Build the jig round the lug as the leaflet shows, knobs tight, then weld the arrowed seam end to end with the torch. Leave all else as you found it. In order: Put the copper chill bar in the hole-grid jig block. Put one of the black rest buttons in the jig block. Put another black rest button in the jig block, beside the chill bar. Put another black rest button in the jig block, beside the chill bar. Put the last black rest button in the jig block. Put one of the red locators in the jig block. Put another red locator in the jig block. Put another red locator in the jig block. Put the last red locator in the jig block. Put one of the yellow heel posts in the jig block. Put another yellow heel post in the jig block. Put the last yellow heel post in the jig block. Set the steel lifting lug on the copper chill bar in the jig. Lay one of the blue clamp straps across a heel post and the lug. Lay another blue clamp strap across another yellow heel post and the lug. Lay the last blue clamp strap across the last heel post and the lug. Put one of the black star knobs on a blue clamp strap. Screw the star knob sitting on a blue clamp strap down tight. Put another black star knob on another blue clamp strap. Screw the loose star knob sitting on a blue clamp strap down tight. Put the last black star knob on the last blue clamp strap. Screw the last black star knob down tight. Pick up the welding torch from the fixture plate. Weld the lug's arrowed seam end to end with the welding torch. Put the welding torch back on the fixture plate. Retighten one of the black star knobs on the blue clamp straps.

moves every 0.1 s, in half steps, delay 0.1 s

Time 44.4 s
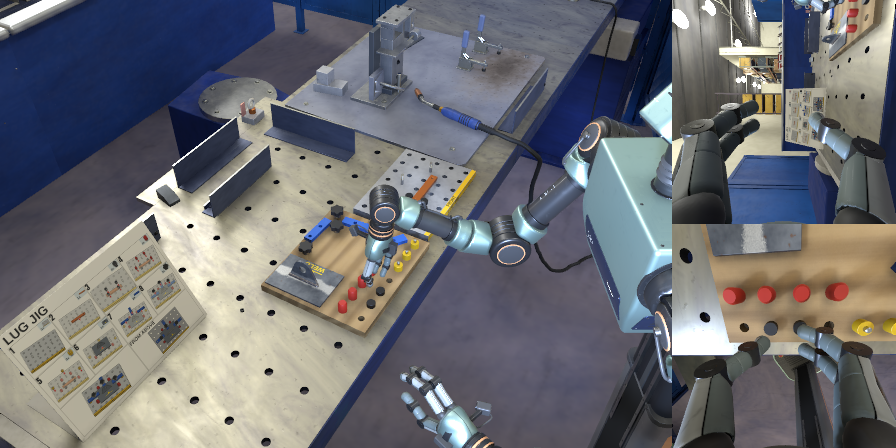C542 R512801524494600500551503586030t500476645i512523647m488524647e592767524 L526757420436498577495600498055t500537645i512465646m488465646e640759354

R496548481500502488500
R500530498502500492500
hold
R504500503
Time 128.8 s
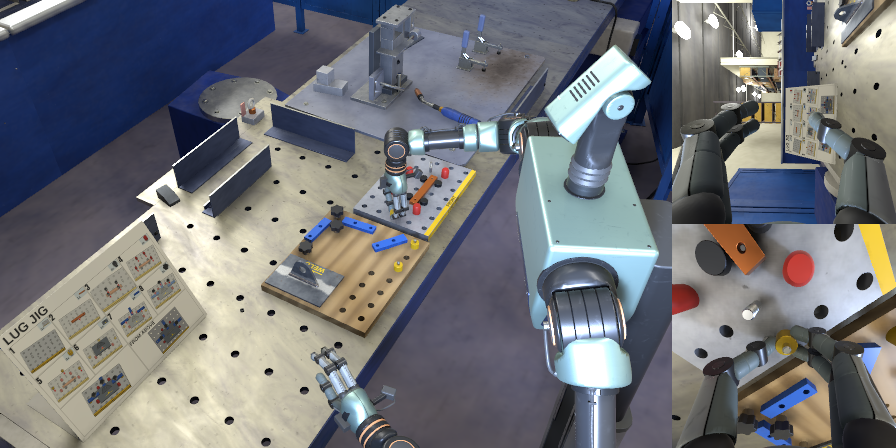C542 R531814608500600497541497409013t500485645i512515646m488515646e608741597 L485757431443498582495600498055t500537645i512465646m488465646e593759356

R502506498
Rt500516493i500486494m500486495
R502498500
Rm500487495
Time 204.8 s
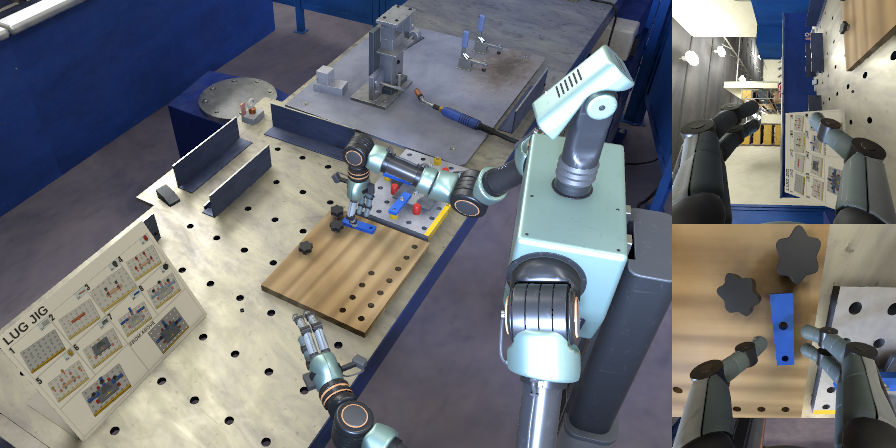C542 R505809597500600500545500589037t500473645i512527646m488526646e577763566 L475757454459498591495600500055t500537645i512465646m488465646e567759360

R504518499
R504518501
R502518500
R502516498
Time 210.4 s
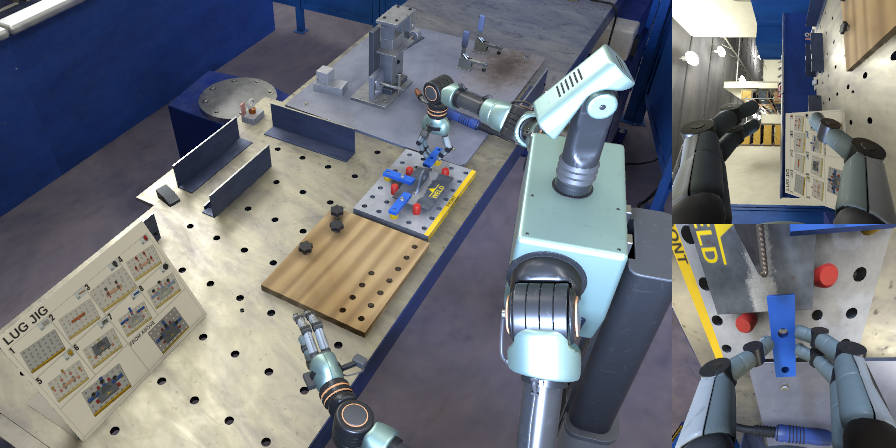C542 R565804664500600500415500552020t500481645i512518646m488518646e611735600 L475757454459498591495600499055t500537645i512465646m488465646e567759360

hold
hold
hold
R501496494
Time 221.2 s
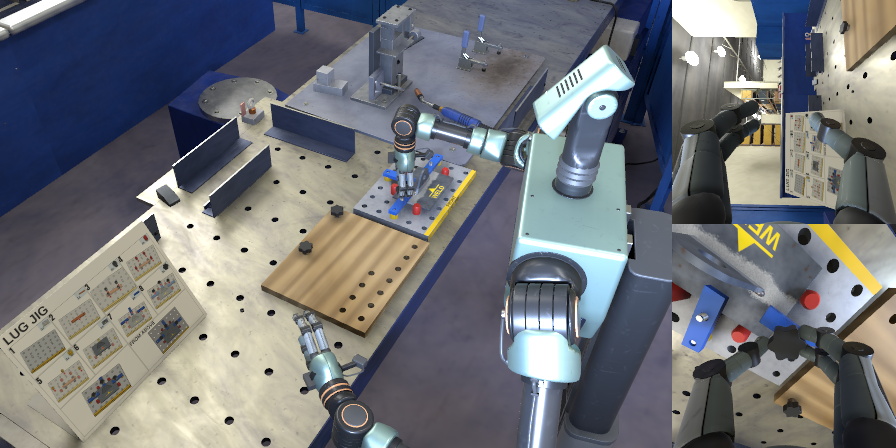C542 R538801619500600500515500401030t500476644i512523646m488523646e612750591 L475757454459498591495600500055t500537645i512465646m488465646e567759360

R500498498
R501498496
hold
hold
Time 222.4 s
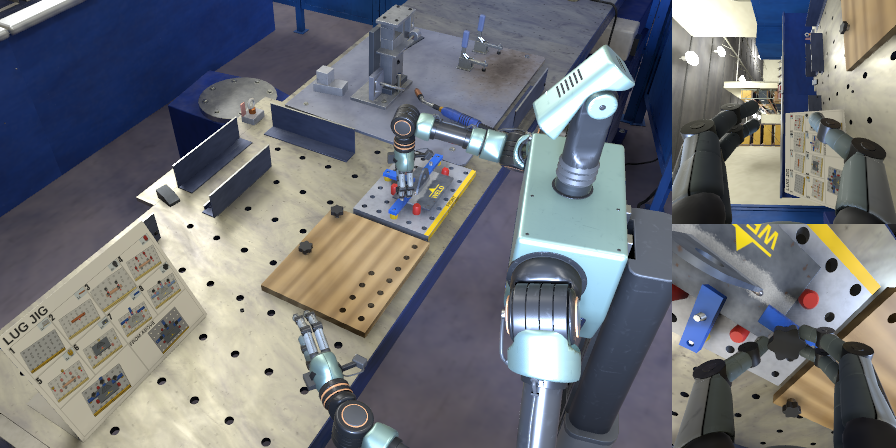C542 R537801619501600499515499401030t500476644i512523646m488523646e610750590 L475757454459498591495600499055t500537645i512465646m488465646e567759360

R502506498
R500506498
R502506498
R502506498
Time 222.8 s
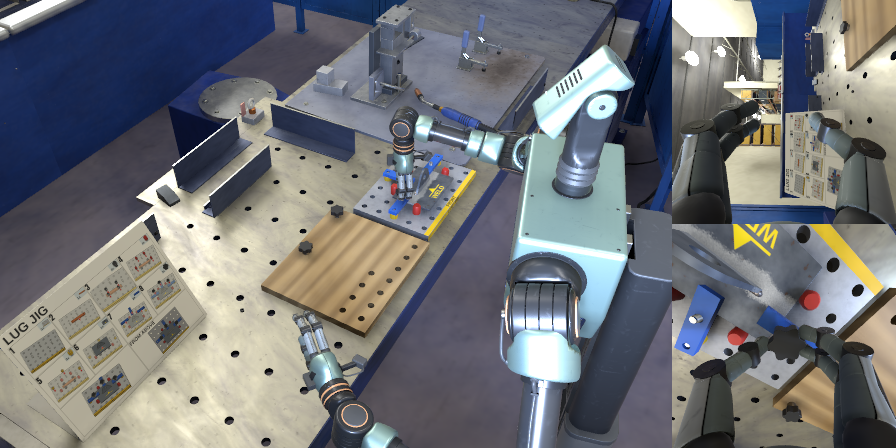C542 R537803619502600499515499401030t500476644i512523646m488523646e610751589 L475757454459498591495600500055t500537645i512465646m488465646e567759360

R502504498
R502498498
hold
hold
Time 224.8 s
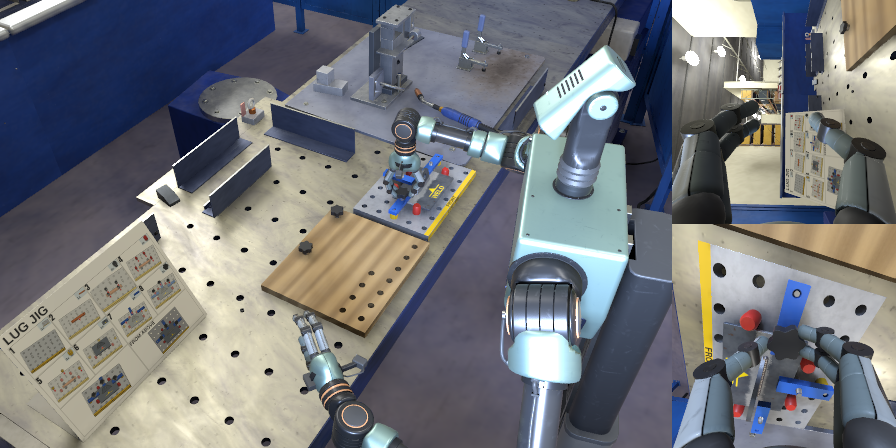C542 R538803618501600499409501541030t500476645i512523646m488523646e611751589 L475757454459498591495600500055t500537645i512465646m488465646e567759360

R502500500
R502500500500504500500
hold
Rt500518494i500486496m500487496
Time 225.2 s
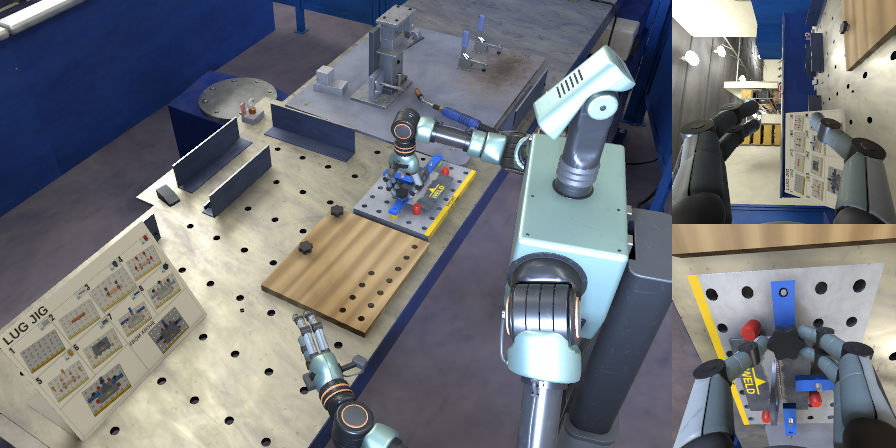C542 R538803618501600499415501552030t500475645i512523646m488523646e611751589 L475757454459498591495600500055t500537645i512465646m488465646e567759360

Rt500506498i500495499m500495499
Rt500499500i500501500m500501500
Rt500498500i500502500m500502500
Rt500497500i500503500m500504500
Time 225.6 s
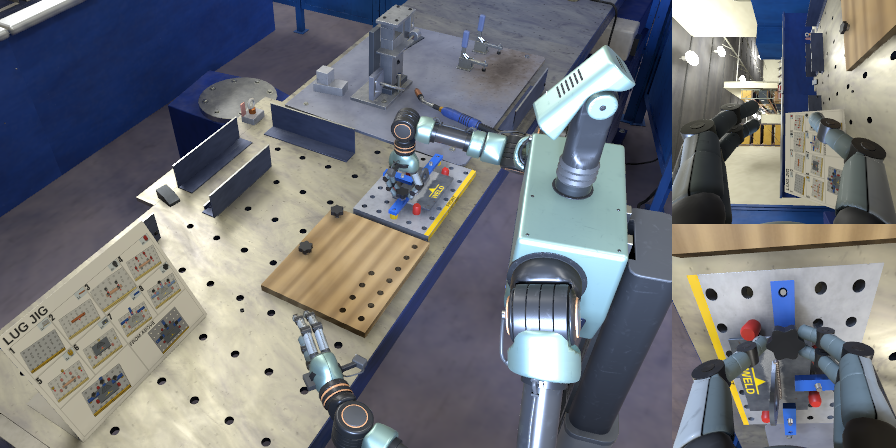C542 R538803618501600499415501552034t500473645i512524646m488524646e611751589 L475757454459498591495600500055t500537645i512465646m488465646e567759360

Rt500497500i500504500m500504500
Rt500487500i500514500m500513500
Ri500514500m500513500
Rt500491500i500510500
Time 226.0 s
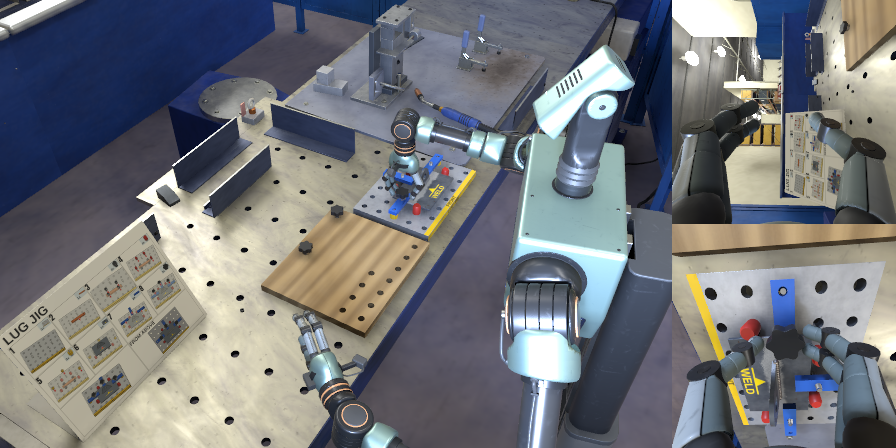C542 R538804618501600499415502552054t500463645i512534646m488534646e611751589 L475757454459498591495600499055t500537645i512465646m488465646e567759360

hold
R498498498
R484498497
R468498498502500502500
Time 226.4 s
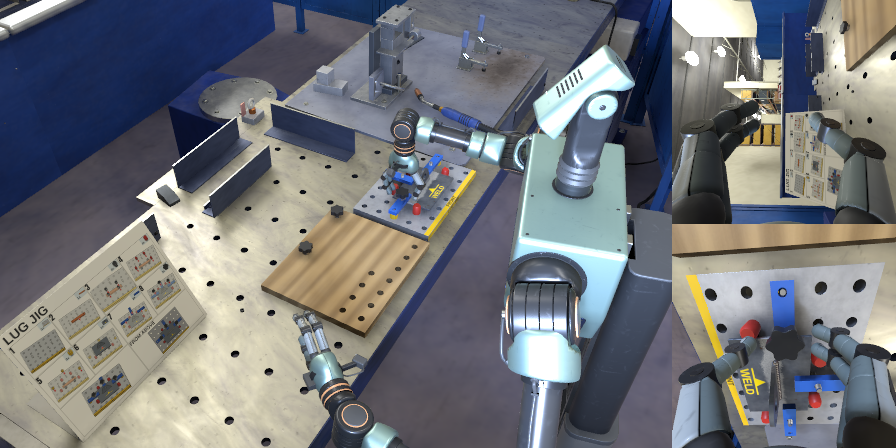C542 R537804618501600499415502552061t500460645i512538646m488539646e609752589 L475757454459498591495600499055t500537645i512465646m488465646e567759360

R458496498
R457498500
R461498502
R464498509
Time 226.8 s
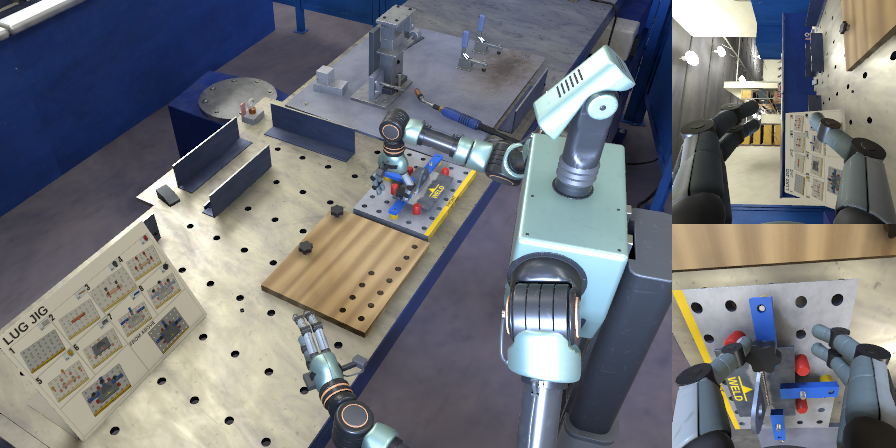C542 R528804618501600499415501552067t500455645i512538646m488539646e599755585 L475757454459498591495600500055t500537645i512465646m488465646e567759360

R471498523t500507500
R483498535t500508500
R499498545t500509500
R515500548t500508500
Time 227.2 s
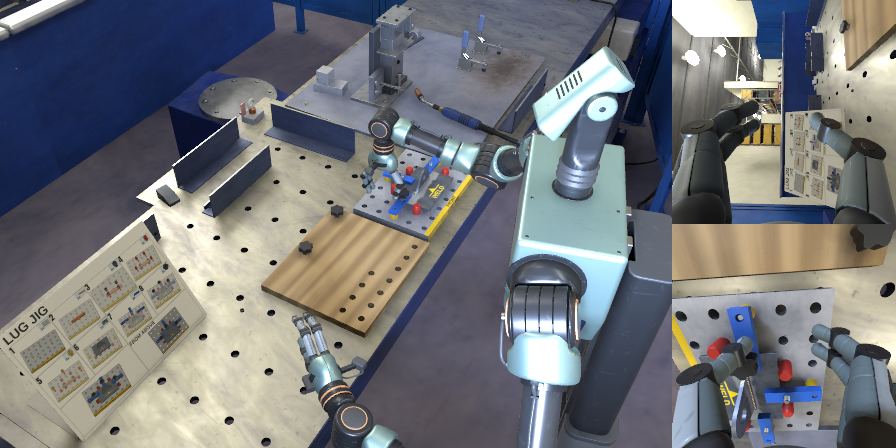C542 R522803621500600499415501553060t500462645i512538646m488539646e592754584 L474757453459498591495600500055t500537645i512465646m488465646e567759360

R530502545
R536502534t500498501m500500501
R539500518t500495501
R540500506t500493501
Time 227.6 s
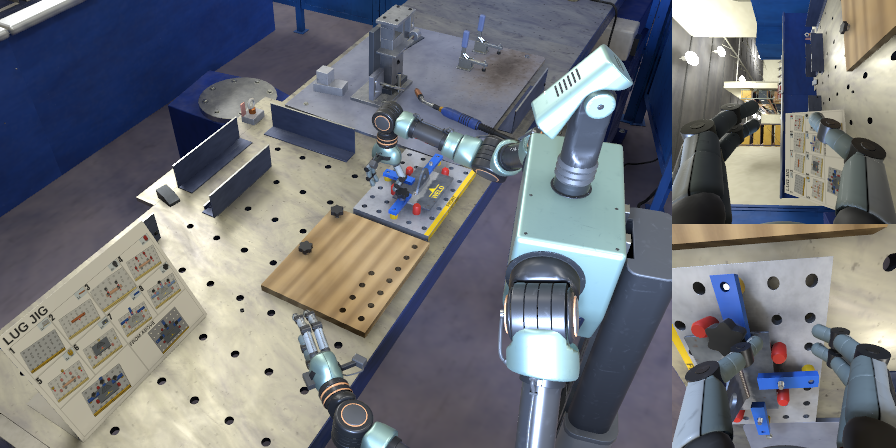C542 R528804629500600499415500552054t500468645i512538646m488539647e595752587 L475757455459498591495600499055t500537645i512465646m488465646e567759360

R539500489t500491501
R534500474t500490501
R522500464t500489500
R509500457t500489500
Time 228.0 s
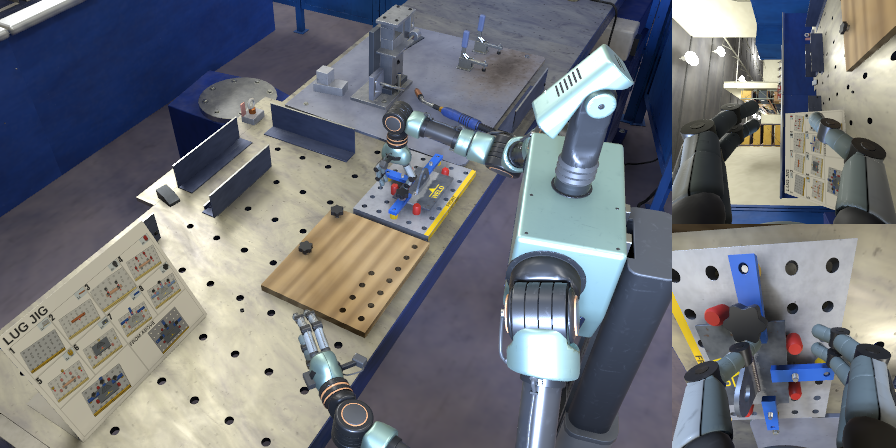C542 R534804627501600500414500552059t500462646i512538646m488539647e604751589 L475757455459498591495600499055t500537645i512465646m488465646e567759360

R493498454t500491500
R481496462
R474498468t500501500
R471498480t500504500
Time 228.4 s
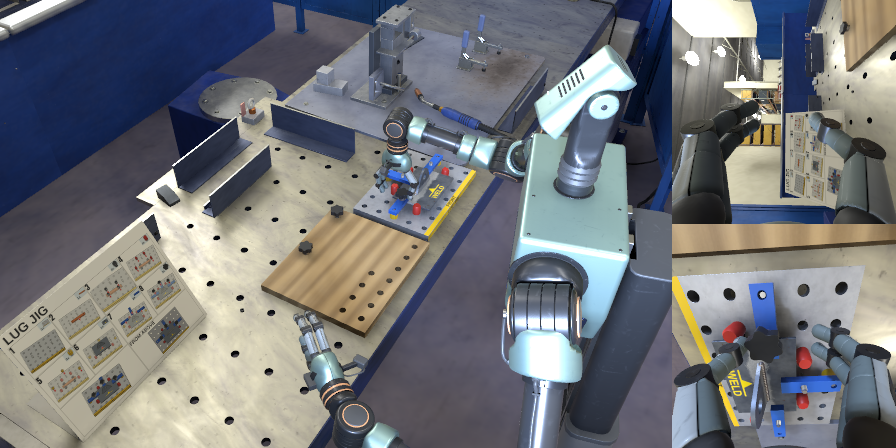C542 R531804619501600500414501552070t500451646i512538646m488539647e603754586 L475757454459498591495600500055t500537645i512465646m488465646e567759360

R469498494t500506500
R468498506t500508500
R473498521t500510500
R483498533t500511500
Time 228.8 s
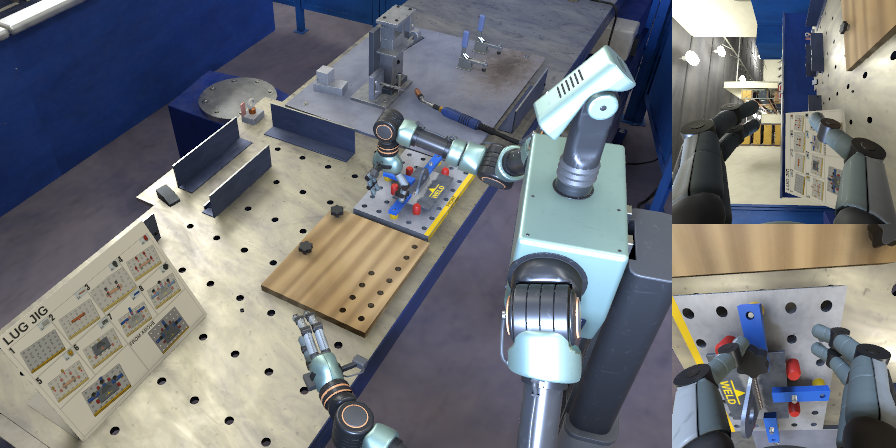C542 R525804619500600499415501552068t500453646i512538646m488539647e594756584 L475757453459498591495600500055t500537645i512465646m488465646e567759360

R498498542t500511499
R513500546t500509499
R527502540
R534502533t500499500
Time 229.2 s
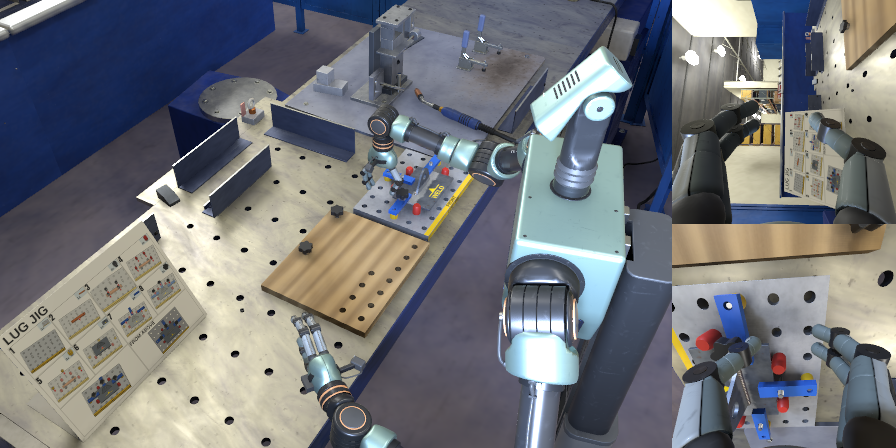C542 R524804626500600499415501553054t500468644i512538646m488539647e592753585 L474757454459498591495600500055t500537645i512465646m488465646e567759360

R541500520t500495501
R542500506t500493501
R539500489t500491501
R534500474t500490501
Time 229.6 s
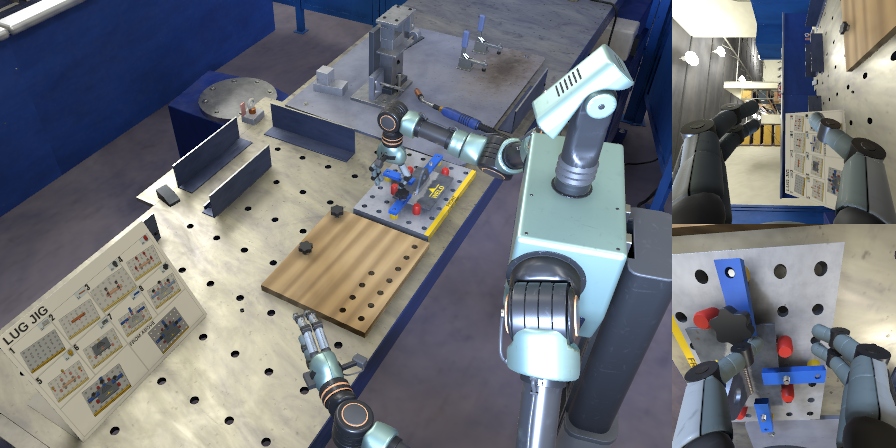C542 R531804629500600500415500552054t500468645i512538646m488539647e600751588 L475757454459498591495600499055t500537645i512465646m488465646e567759360

R522500464t500488501
R509500457t500488501
R493498452t500490501
R482496460t500496500
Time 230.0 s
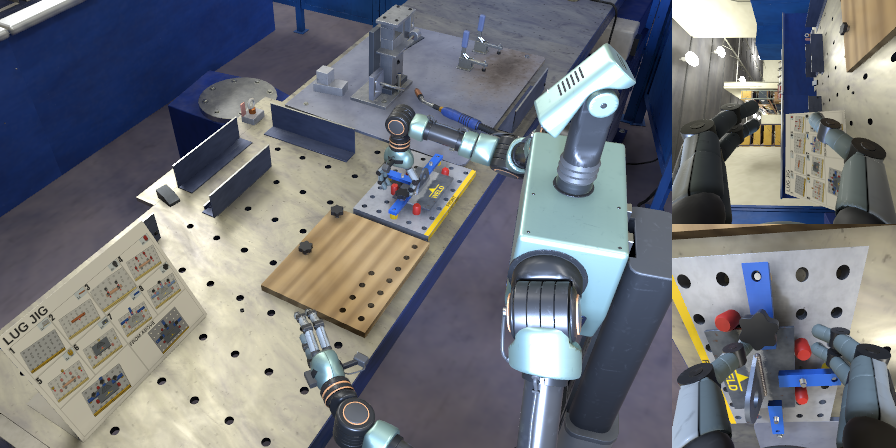C542 R534804623500600500414500551067t500454646i512538646m488539647e605753588 L475757454459498591495600499055t500537645i512465646m488465646e567759360

R474498468t500501500
R469498480t500504500
R469498494t500506500
R468500506t500508500
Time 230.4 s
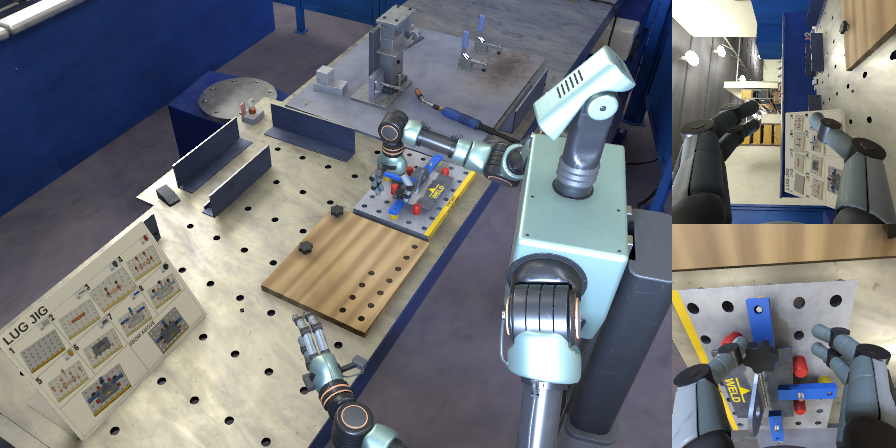C542 R528804618501600499414501552070t500452646i512538646m488539647e599756584 L475757454459498591495600500055t500537645i512465646m488465646e567759360

R475498522t500509500
R485498534t500511500
R500498541t500511499
R513500546t500509499
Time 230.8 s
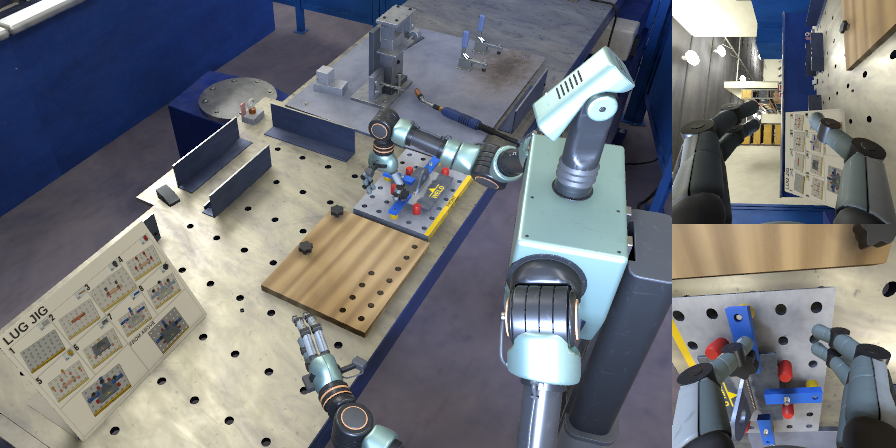C542 R523804622500600499415501553060t500462645i512538646m488539647e592754584 L474757453459498591495600500055t500537645i512465646m488465646e567759360

R526502542
R534502533t500498500
R541500520t500495501
R542500506t500493501
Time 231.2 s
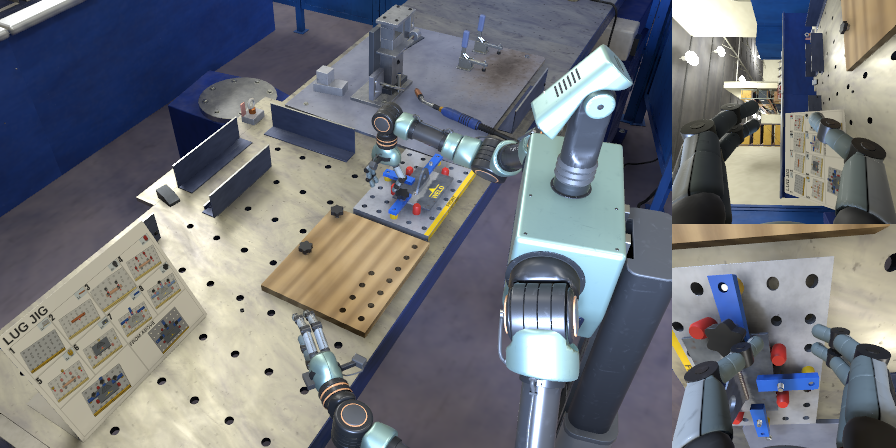C542 R528804629500600499415501552053t500468644i512538646m488539647e595752587 L475757454459498591495600499055t500537645i512465646m488465646e567759360

R539500489t500491501
R534500474t500490501
R522500464t500489501
R509500457t500489501
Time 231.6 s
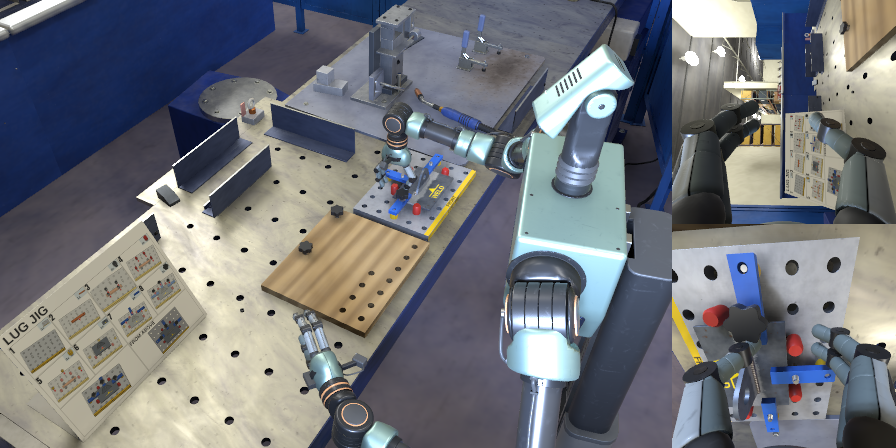C542 R534805627501600500414500552059t500463645i512538646m488539647e604752589 L475757455459498591495600499055t500537645i512465646m488465646e567759360

R493498454t500491501
R482496460
R474498468
R470500478t500503500
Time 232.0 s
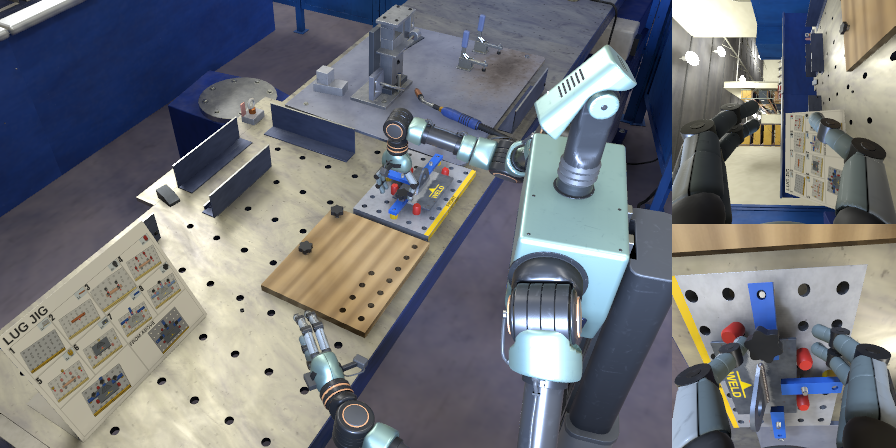C542 R531805619501600500414501552070t500452646i512538646m488539647e603755586 L475757454459498591495600500055t500537645i512465646m488465646e567759360

R467498491t500506500
R468498506t500508500
R475498522t500509500
R485498534t500511500
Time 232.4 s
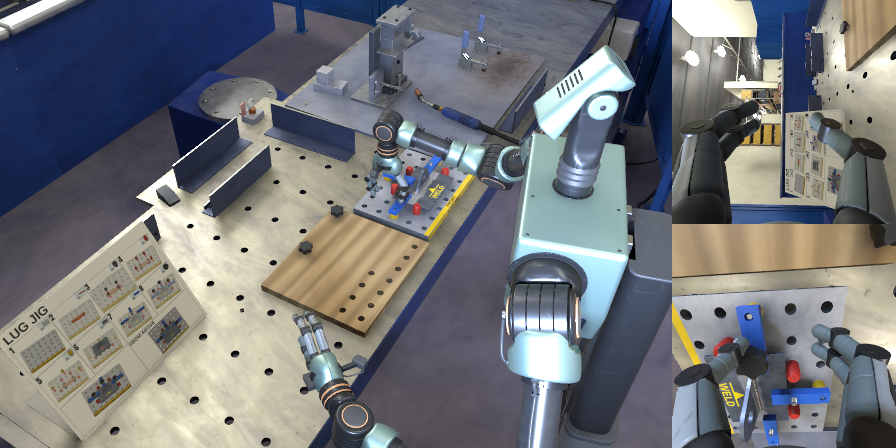C542 R525805619500600499415501552068t500453646i512538646m488539647e594756583 L475757453459498591495600500055t500537645i512465646m488465646e567759360

R498498542t500511499
R513500546t500509499
R527502540
R534502533t500498500
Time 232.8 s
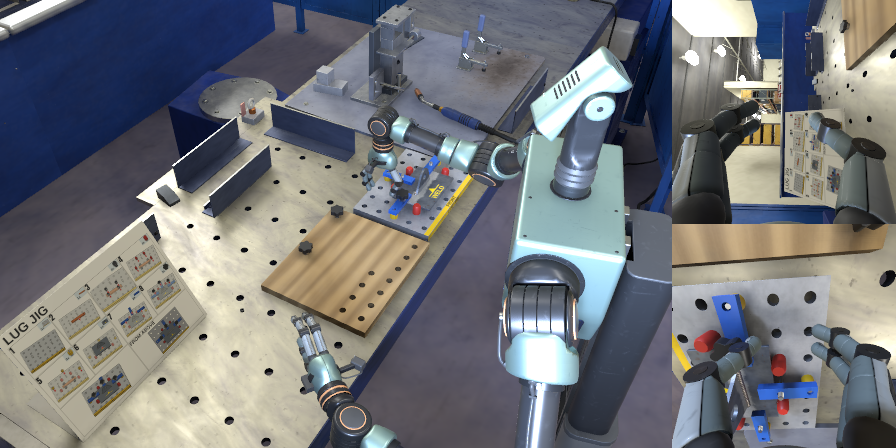C542 R524805626500600499415501553053t500468645i512538646m488539647e592753585 L474757454459498591495600500055t500537645i512465646m488465646e567759360

R541500520t500495501
R544500507t500492501
R539500487t500490501
R536500475t500488501
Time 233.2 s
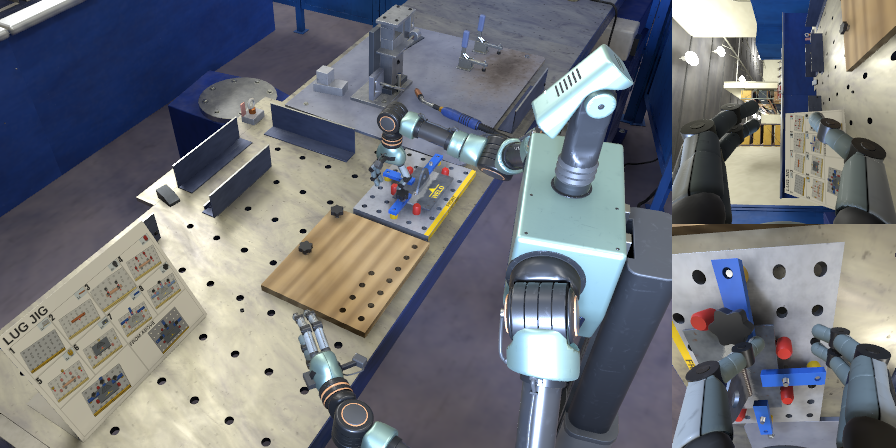C542 R531805629500600500415500552051t500470644i512538646m488539647e600752588 L475757454459498591495600499055t500537645i512465646m488465646e567759360

R526502462t500485501
R518502451t500480502
R518502440t500476502
R523500435t500472502
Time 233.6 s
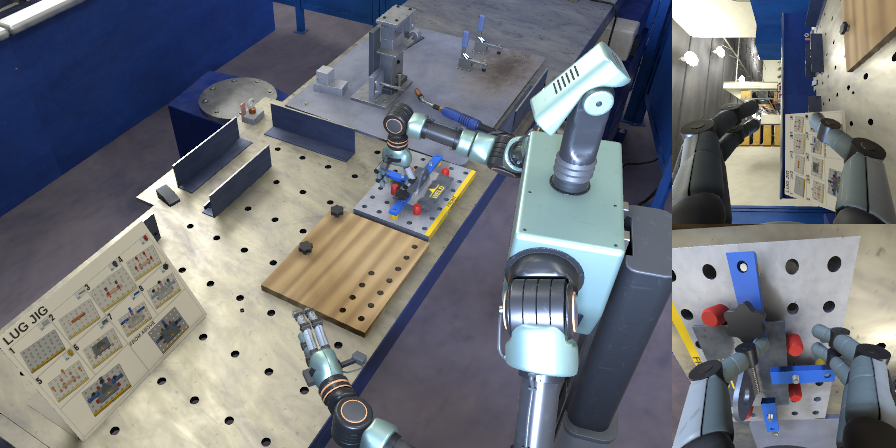C542 R534805627500600501414500551046t500475643i512538646m488539647e605752589 L475757456459499591495600499055t500537645i512465646m488465646e567758360

R525498438t500469502
R523496447t500466501
R513496458t500468499
Rt500493500
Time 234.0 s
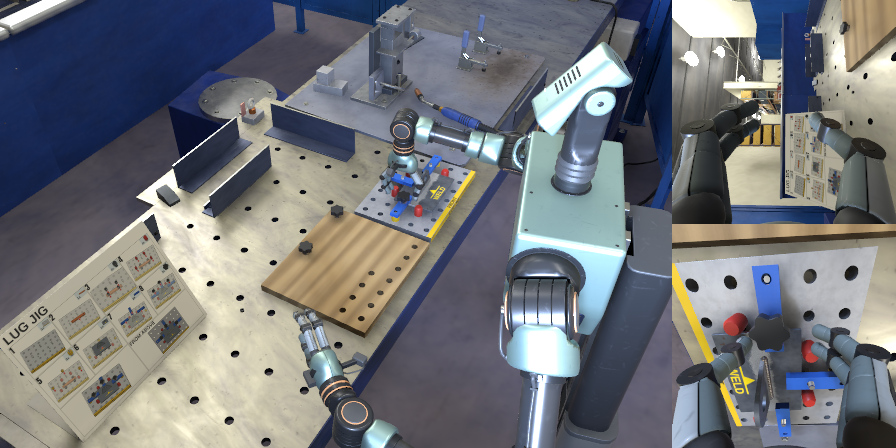C542 R538804618500600500414500551077t500445645i512538646m488539647e611752589 L475757454459498591495600500055t500537645i512465646m488465646e567758359

Rt500512501
Rt500517501
Rt500513500
hold
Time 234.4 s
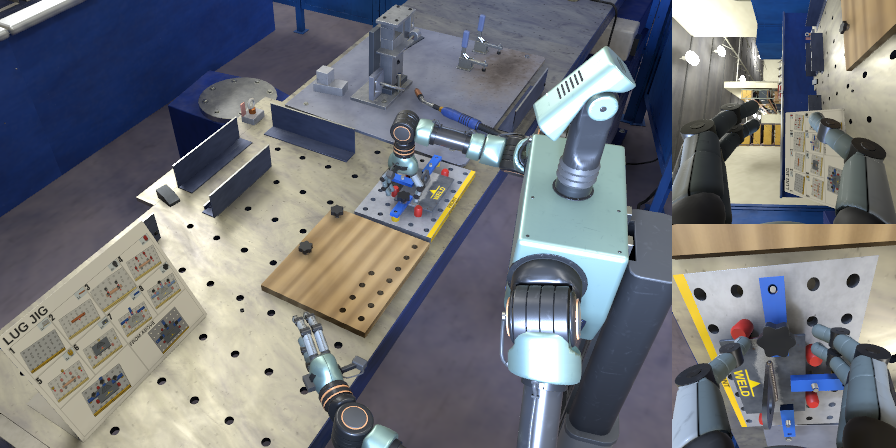C542 R537805618500600499415501552065t500457646i512538646m488539647e611752589 L475757454459498591495600499055t500537645i512465646m488465646e567759360

R505496497
hold
R503494495
R503496495
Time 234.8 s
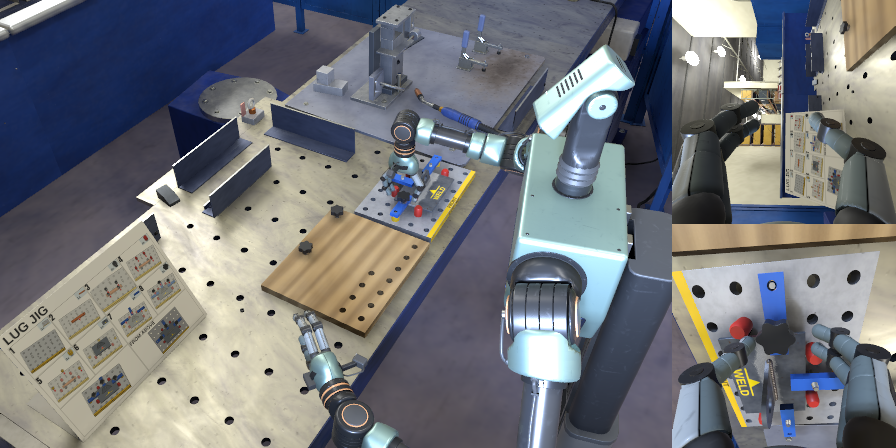C542 R538804618500600500415500552062t500459645i512538646m488539647e611752589 L475757454459498591495600500055t500537645i512465646m488465646e567759360

hold
hold
hold
R502496498
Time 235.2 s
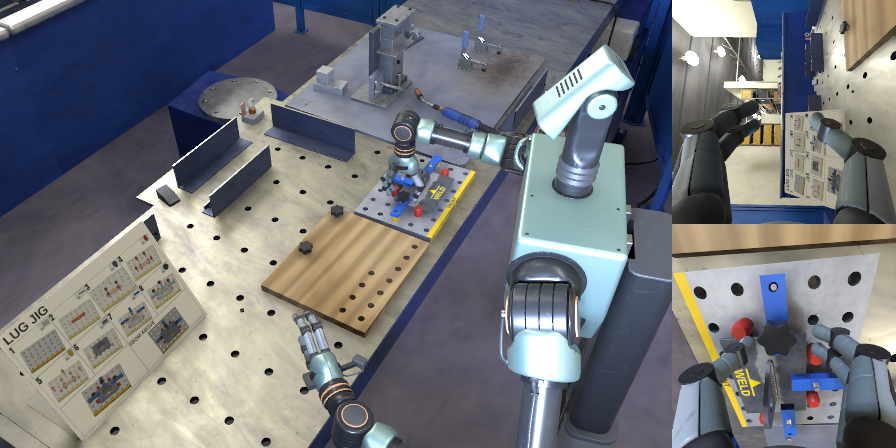C542 R538805618500600500415501552062t500459645i512538646m488539647e612752589 L475757454459498591495600499055t500537645i512465646m488465646e567759360

R503496496t500505500i500495500m500495500
R504496489t500512500i500488500m500488500
R507498485500508500500t500512500m500488500
R506498489500536500500t500512500i500488500m500488500
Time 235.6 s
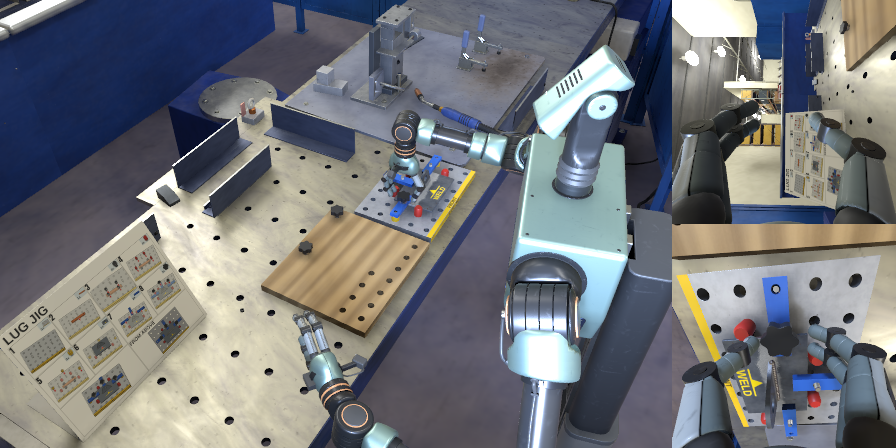C542 R538804616500600500416500554045t500468646i512530646m488530647e613751589 L475757454459498591495600500055t500537645i512465646m488465646e567759360

R503498495500564500500t500508500
R501498496500576500500t500506498i500496499m500495498
R500498498500574500500t500514495i500492497m500491496
R502500500500544500500t500522491i500484495m500484494
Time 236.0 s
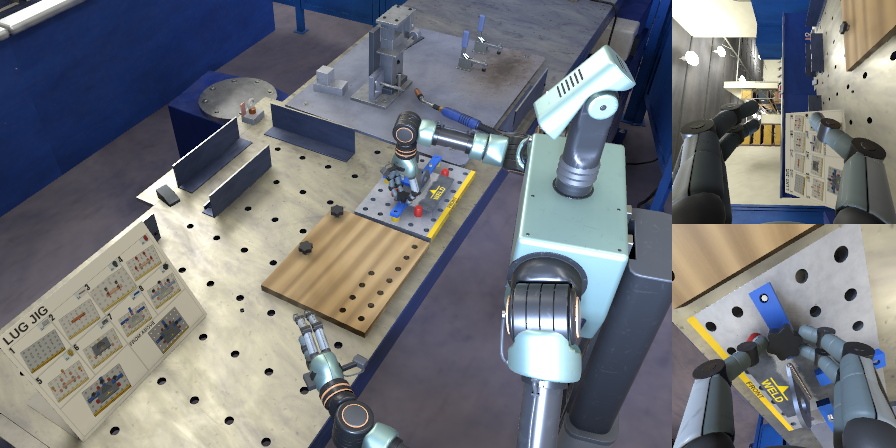C542 R538804615500600500451501587032t500475645i512523646m488524646e613752589 L475757454459498591495600500055t500537645i512465646m488465646e567759360

Rt500522491i500484494m500482493
Rt500524490i500482494m500479493
R506498501500502500500
hold
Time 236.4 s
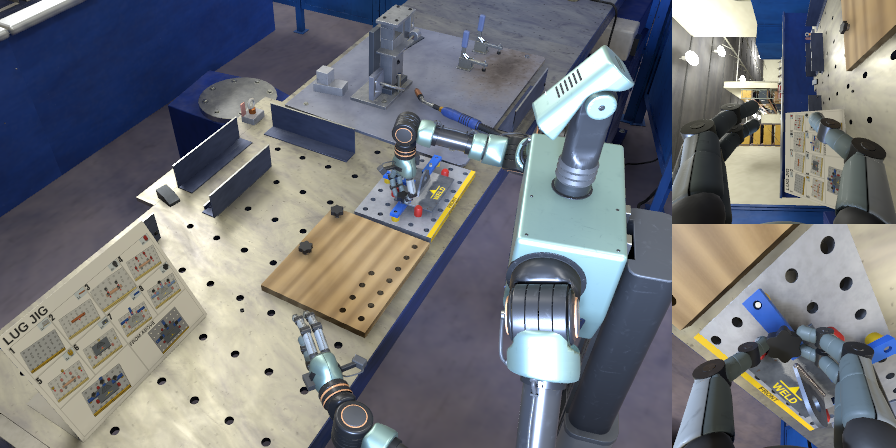C542 R538804615500600499456501590029t500476644i512522645m488523646e613752589 L475757454459498591495600500055t500537645i512465646m488465646e567759360

hold
hold
hold
hold
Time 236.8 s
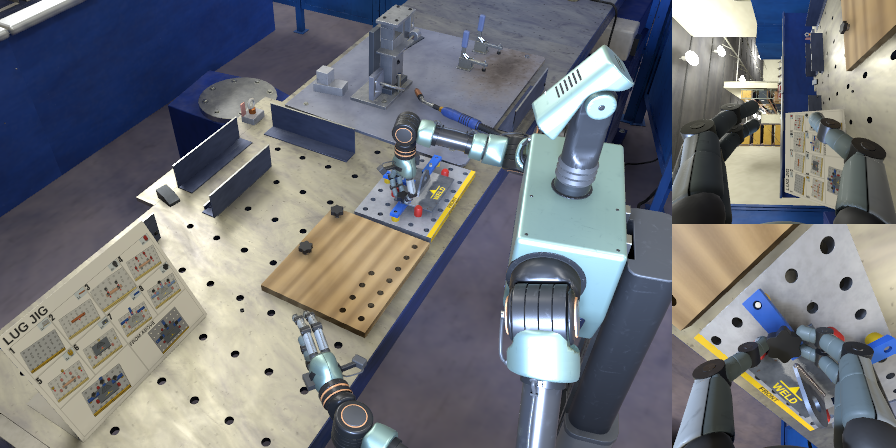C542 R538804615500600499456501590029t500476644i512522645m488523646e613752589 L475757454459498591495600500055t500537645i512465646m488465646e567759360

hold
hold
hold
hold
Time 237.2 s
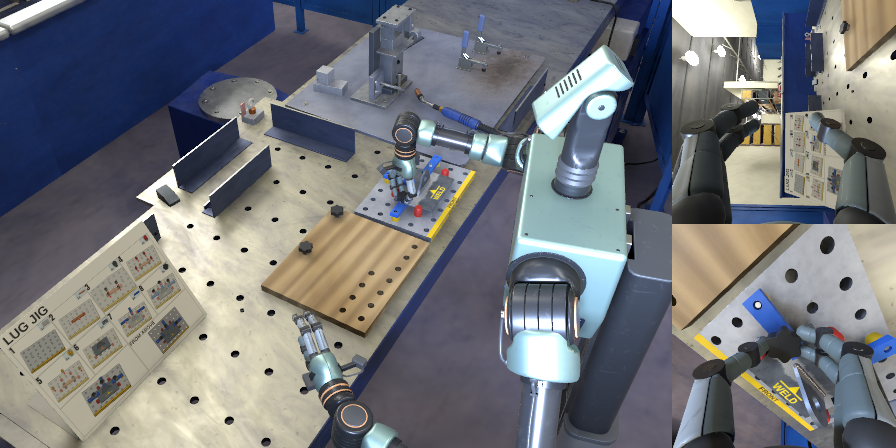C542 R538804615500600499456501590029t500476644i512522645m488523646e613752589 L475757454459498591495600500055t500537645i512465646m488465646e567759360

hold
hold
R508496502500510500500
R508498502500536500500
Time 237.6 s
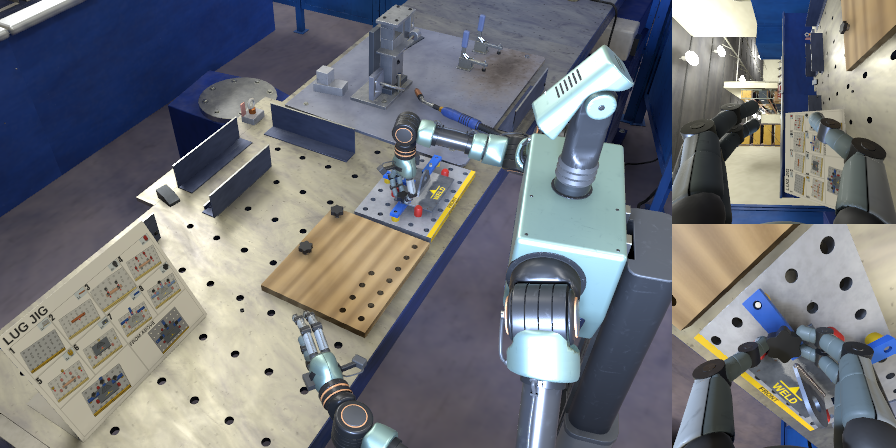C542 R538804615500600499458501591029t500476644i512522645m488524646e613751589 L475757454459498591495600500055t500537645i512465646m488465646e567759360

R506498501500564500500
R508498502500578498500
R508498502500576498500
R508498502500560498500
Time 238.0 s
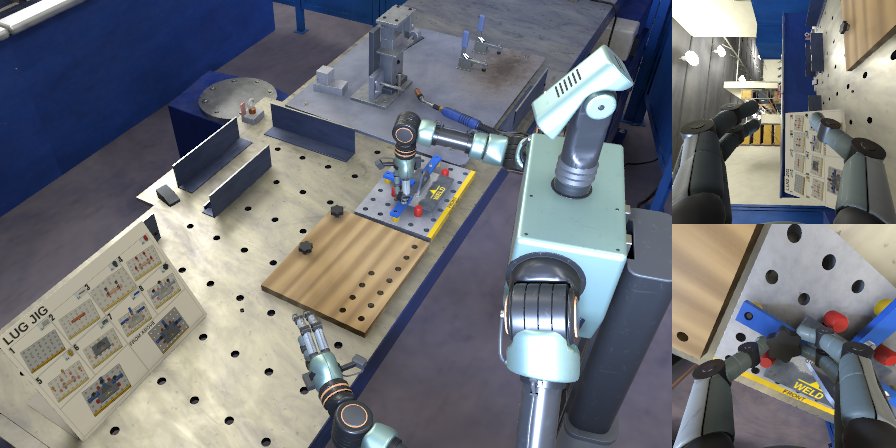C542 R538804616500600500502500600030t500476644i512522645m488524646e613752589 L475757454459498591495600500055t500537645i512465646m488465646e567759360

R504498499500484500500
hold
hold
hold
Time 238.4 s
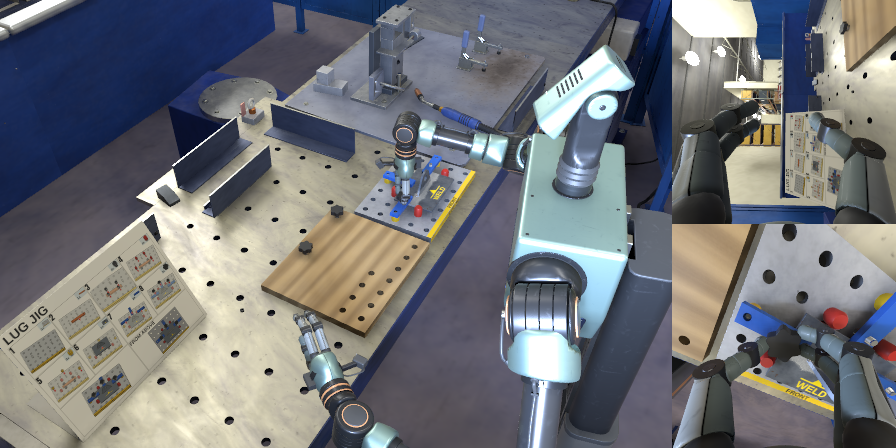C542 R538804616500600500495500600030t500476644i512523646m488523646e613752589 L475757454459498591495600499055t500537645i512465646m488465646e567759360

hold
R502498498500514500500
R502498498500530500500
R502498498500536500500
